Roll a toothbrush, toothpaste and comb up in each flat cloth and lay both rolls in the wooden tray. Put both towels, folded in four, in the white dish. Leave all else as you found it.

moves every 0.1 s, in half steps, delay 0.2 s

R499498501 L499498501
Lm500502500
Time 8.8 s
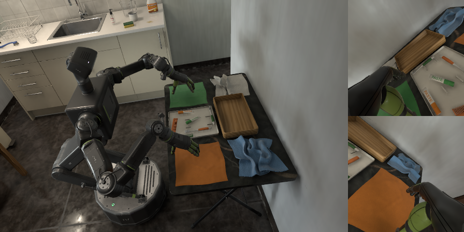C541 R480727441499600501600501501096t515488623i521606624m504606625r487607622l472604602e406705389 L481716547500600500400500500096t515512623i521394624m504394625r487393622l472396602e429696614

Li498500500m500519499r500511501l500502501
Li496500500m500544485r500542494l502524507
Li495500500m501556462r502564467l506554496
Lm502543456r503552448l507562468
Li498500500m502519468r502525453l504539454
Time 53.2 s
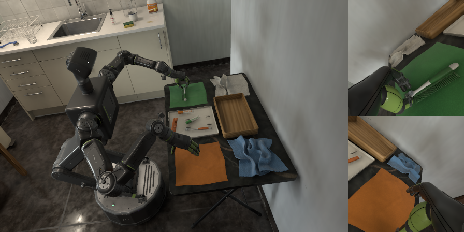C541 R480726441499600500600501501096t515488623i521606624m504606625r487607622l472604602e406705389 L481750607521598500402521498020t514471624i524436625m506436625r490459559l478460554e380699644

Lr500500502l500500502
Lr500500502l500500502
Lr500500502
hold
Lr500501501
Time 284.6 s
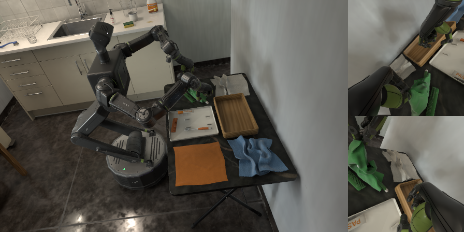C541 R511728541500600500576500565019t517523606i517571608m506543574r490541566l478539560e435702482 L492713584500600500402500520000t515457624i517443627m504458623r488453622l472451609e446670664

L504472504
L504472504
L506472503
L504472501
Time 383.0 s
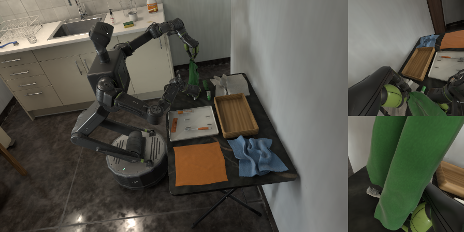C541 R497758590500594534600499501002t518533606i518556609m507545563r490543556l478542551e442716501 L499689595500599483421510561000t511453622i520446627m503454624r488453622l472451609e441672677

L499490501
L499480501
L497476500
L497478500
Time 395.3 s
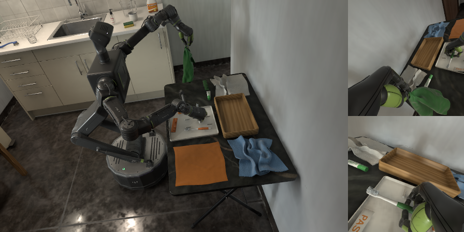C541 R502753527500594534600500501002t518533606i518556609m507545563r490543556l478542551e415704465 L494673606500600500413500550000t511453622i520445627m503454624r488453622l472451609e437659676

hold
hold
hold
hold
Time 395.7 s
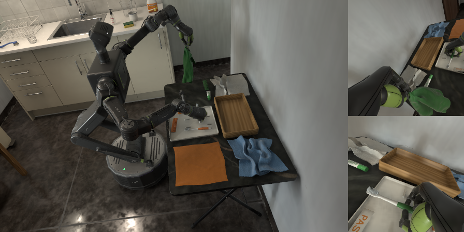C541 R502753527500594534600500501002t518533606i518556609m507545563r490543556l478542551e415704465 L494673606500600500413500550000t511453622i520445627m503454624r488453622l472451609e437659676

hold
hold
hold
hold
hold
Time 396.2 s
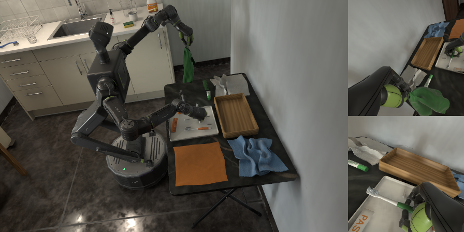C541 R502753527500594534600500501002t518533606i518556609m507545563r490543556l478542551e415704464 L494673606500600500413500550000t511453622i520445627m503454624r488453622l472451609e437659676

hold
hold
hold
hold
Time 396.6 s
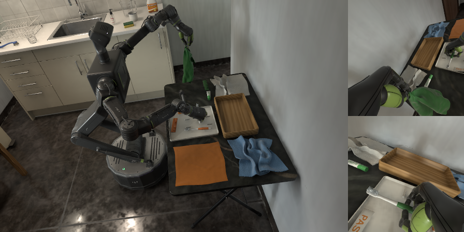C541 R502753527500594534600500501002t518533606i518556609m507545563r490543556l478542551e415704464 L494673606500600500413500550000t511453622i520445627m503454624r488453622l472451609e437659676

hold
hold
hold
hold
hold
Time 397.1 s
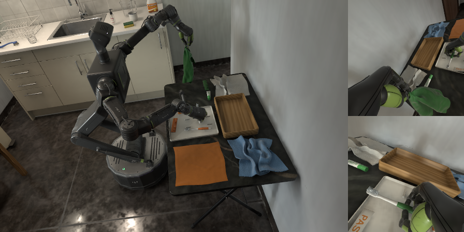C541 R502753527500594534600500501002t518533606i518556609m507545563r490543556l478542551e415704464 L494673606500600500413500550000t511453622i520445627m503454624r488453622l472451609e437659676

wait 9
R497502494t501513493i503484490
R498504490t501511495i503486492
R498506490t501509495i502487493
R498508493i502488493
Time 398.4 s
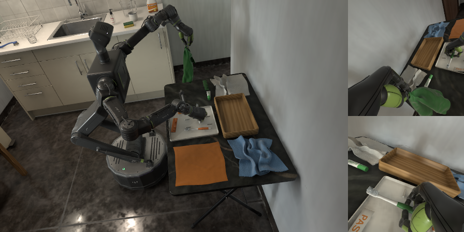C541 R502754526500594534600500501002t517533606i519556609m507545563r490543556l478542551e414704464 L494673606500600500413500550000t511453622i520445627m503454624r488453622l472451609e437659676

R498510496t501508496
R499508501t501507496i500489493
R497504503i501489494
hold
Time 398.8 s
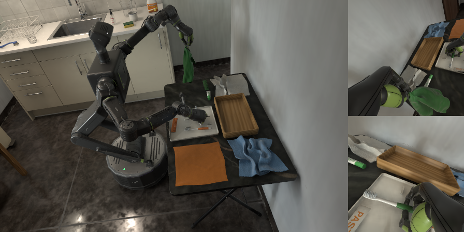C541 R502756524500594534600500501002t517533607i519556610m507545563r490543556l478542551e414705464 L494673606500600500413500550000t511453622i520445627m503454624r488453622l472451609e437659676

R499498501
hold
Rt501506497
Rt501505498i502492496 L499498501t505487495
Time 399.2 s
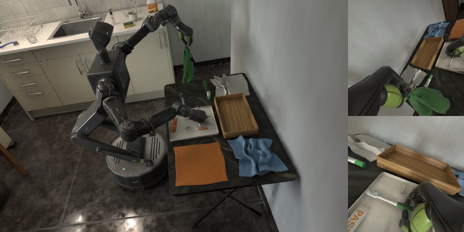C541 R502757525500594534600500501002t517533607i518556610m507545563r490543556l478542551e414705464 L494673606500600500413500550000t511453622i520445627m503454624r488453622l472451609e437659676

Rt500502499i500497499 L506504497500506500500t505488495i500518493
Rt500499500i500501500 L513512495500514500500
Rt500497500i499503500 L514516494500516500500t505489495
Rt500495500i500504499 L513516495500516500500m501504499
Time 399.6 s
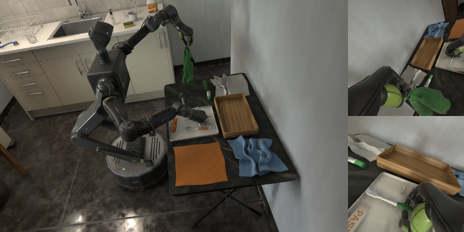C541 R502757525500594534600500501003t518533607i518557611m507545563r490543556l478542551e414705464 L495674605500600500415500553000t513453622i522445627m503454624r488453622l472451609e438660676

Rt498488499i498515497m500499505r500499502l500500503 L510518495500516500500
Rt499491499i499512497m500498507r500498506l500499503 L507518496500516500500t503489495i496517493m501503499
Rt499497499i499507498m500499509r500499504l501498506 L503520494499518499500
Rm500500506r500499503l500499504 L501520496499518499500
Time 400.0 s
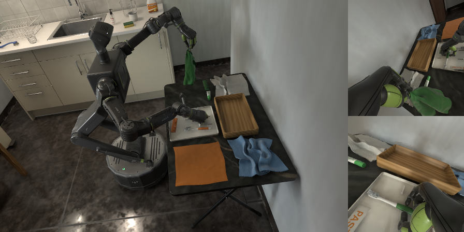C541 R502757525500594534600500501016t517524607i517567609m507544565r490542557l478541552e414705464 L498678604500600501422499563000t514453622i523446627m504455624r488453622l472451609e440664674

Rm500501504r500498503l500500503 L500520497500516500500
R499496501i500499500m500501502r500498504l500500502 L498522496500514500500
R499490501m500500502 L496524496500510500500
R499482501r500500502 L491526497
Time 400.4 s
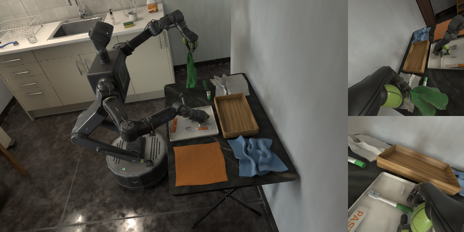C541 R502757525500594534600500501018t516524606i517570607m507543573r490540563l478540557e414705464 L498683602500600500431500572000t514454623i519443627m504455624r488453622l472451609e441668675

R497470500r500501501l500500501 L487528496e497506509
R497462500r500501501 L483530498
R499458501 L477530498
R499458504l501499501 L476532496
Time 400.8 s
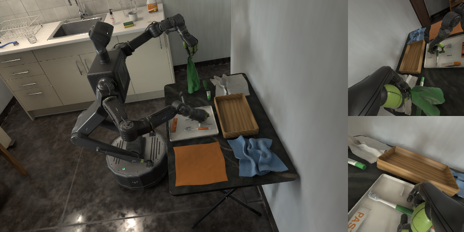C541 R502753525500594534600500501017t516524606i517570607m507543574r490540565l478540559e414703464 L497689601500600501433500574000t514455623i519443627m504456624r488453622l472451609e440670677

R497460506494494500500 L474534498
R496464507489486498500 L472534498
R495466511487484496500 L470534497
R493466513487484496500 L467534497
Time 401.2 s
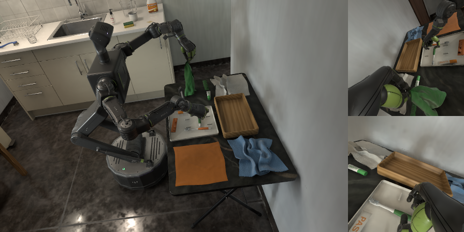C541 R502744525499595532600500504017t516524606i517570607m507543574r490540566l479539560e415701464 L492697600500600500433500574000t514455623i519443627m504456624r488453622l472451609e439674681

R491466516489484498500 L467534497
R488468519487484499500 L469534498
R484466523486484498500e511482505 L470534497
R484466526486484498500e511482505 L470532497
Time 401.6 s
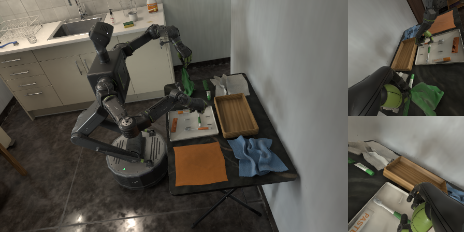C541 R500738527498597523599498516017t516524606i517570607m507543574r490540566l479539560e417698465 L485705599500600500433500574000t514455623i519443627m504456624r488453622l472451609e438678684

R482466527487484496500e516480509 L472530495
R480468530489484498500e514482508 L473532497
R478468532487484499500e517486511 L474532498e496510507
R478468535486482498500 L473530497
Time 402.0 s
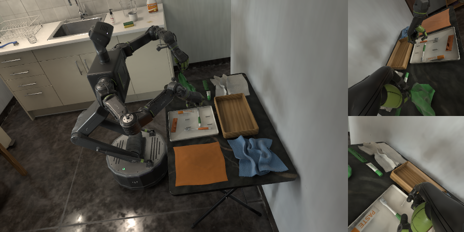C541 R497731532499599512596498528017t516524606i517570607m507543574r490540566l479539560e420694466 L479712598500600500433500574000t514455623i519443627m504456624r488453622l472451609e437681686

R477466536487484496500 L473528497
R477472533489486498500 L472532495
R485480522493490499500 L472530495
L473530497
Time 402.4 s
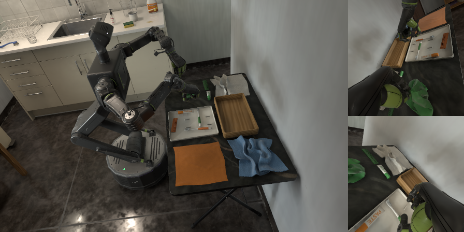C541 R492724539500600502592499540017t516524606i517570607m507543574r490540566l479539560e424691469 L474720597500600501433500574000t514455623i519443627m504456624r488453622l472451609e436683688

L473530497
L472532495
L472530495
L472530495
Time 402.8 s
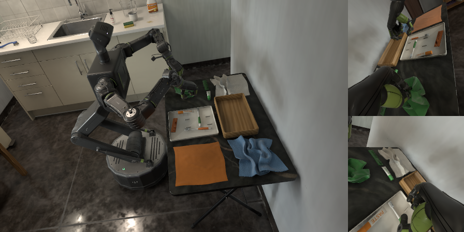C541 R491723541500600500590500543017t516524606i517570607m507543574r490540566l479539560e424691470 L468727596500600501433500574000t514455623i519443627m504456624r488453622l472451609e435687689

L472530495
L472528495
L482516499
hold
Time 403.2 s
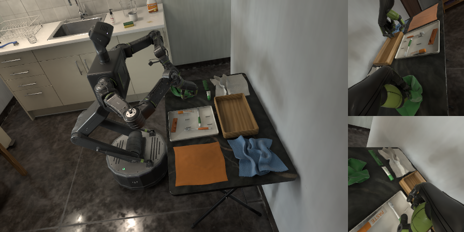C541 R491723541500600500590500543017t516524606i517570607m507543574r490540566l479539560e424691470 L462734595500600501433500574000t514455623i519443627m504456624r488453622l472451609e435690689

L497498500
hold
L499498499
L494502489500496500500
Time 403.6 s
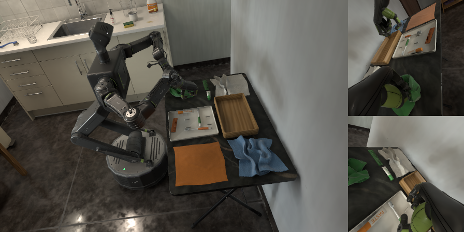C541 R491723541500600500590500543017t516524606i517570607m507543574r490540566l479539560e424691470 L461735595500600500433500574000t514455623i519443627m504456624r488453622l472451609e435691689

L491508478500490500500e518498478
L489512473500488500500
L489512473500488500500
L491514475499488499500
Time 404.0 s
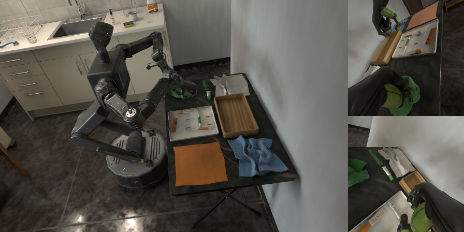C541 R491723541500600500590500543017t516524606i517570607m507543574r490540566l479539560e424691470 L460737591500600500429499570000t514455623i519443627m504456624r488453622l472451609e438691685

L495518476499488499500
L497522477
L497524477501498499500
L498528479
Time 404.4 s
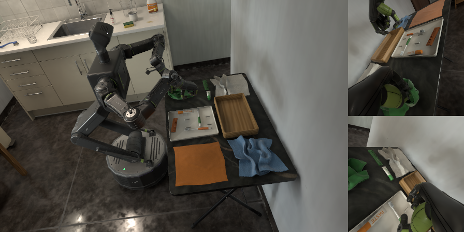C541 R491723541500600500590500543017t516524606i517570607m507543574r490540566l479539560e424691470 L458742585500600500423500564000t514455623i519443627m504456624r488453622l472451609e442694678

L498530479
L498524484
L498514490t503488495i501520493
L498508496t502496498i502512496m500495500r499494501l499494501
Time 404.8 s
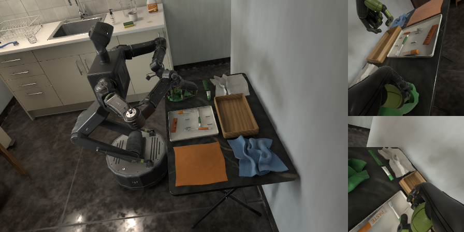C541 R491723541500600500590500543017t516524606i517570607m507543574r490540566l479539560e424691470 L458748580500600501423500564000t514455623i519443627m504456624r488453622l472451609e444698673

Lt501511501i502497499m499484502r499483502l498487501
Lt500521502i500487499m499473503r500481500l499478500
Lt499524502i499485499m500481502r500482499l501481500
Lt500516501i500487499m500488499r501490499l501488499
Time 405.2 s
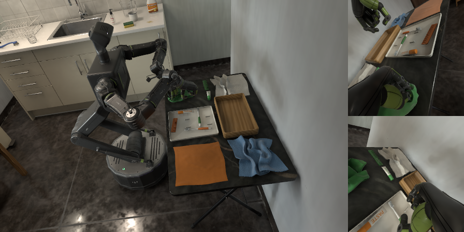C541 R491723541500600500590500543017t516524606i517570607m507543574r490540566l479539560e424691470 L458749580500600501423500564007t515463623i521441626m504442626r487439623l471439610e444699673

Lt500506500i500495499m500495499r500494499l501495499
hold
Lm500498500
hold
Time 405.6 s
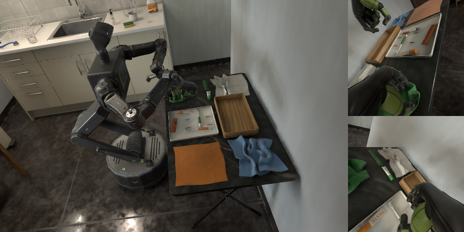C541 R491723541500600500590500543017t516524606i517570607m507543574r490540566l479539560e424691470 L458749580500600500423500564034t515478624i521429625m504429625r487428621l472427609e444699673

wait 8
L499496501
L500486503
L502474507
L505462510
L506452511e498466514
